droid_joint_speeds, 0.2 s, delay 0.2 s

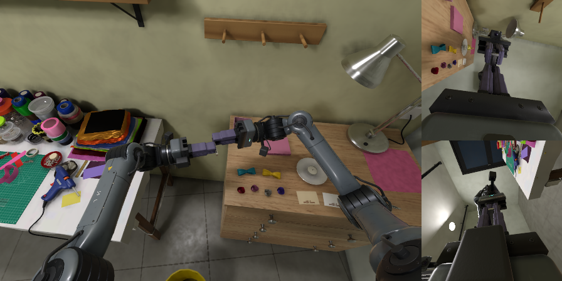R joints 6 40 11 92 -69 32 117, 509 -286 200, 44 90 0, -1 0 -100, 13. L joints 69 -13 -80 28 -51 65 -66, 491 -252 200, -44 -90 0, -1 0 100, 6. Torso joints 419. Base. Head -37 54. Camera 218 -44 722, 46 -35 -81, -60 -80 0

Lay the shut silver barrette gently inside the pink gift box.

[0.00, 0.00, 0.00, 0.00, -0.01, 0.01, 0.01, 1.00, 0.00, 0.01, 0.01, 0.01, 0.01, -0.01, 0.00, 0.79, 0.000, 0.000, 0.000, 0.00, 0.00, 0.00]
